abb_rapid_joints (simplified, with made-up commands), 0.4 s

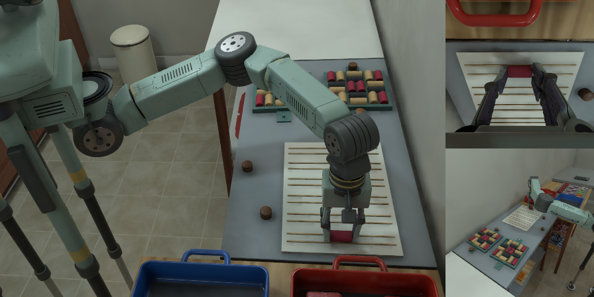R joints -4 105 90 84 75 92 32, 670 -360 43, 0 0 -100, -93 37 0, 45. Torso joints 618. Base. Camera 372 -874 795, 12 74 -66, 96 -25 -11
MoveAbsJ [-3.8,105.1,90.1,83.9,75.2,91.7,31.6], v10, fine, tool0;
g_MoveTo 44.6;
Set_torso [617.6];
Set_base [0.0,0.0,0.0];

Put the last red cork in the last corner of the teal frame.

MoveAbsJ [-4.8,107.6,88.4,83.2,72.9,93.8,27.8], v80, fine, tool0;
g_MoveTo 39.7;
Set_base [-0.1,-0.1,0.0];
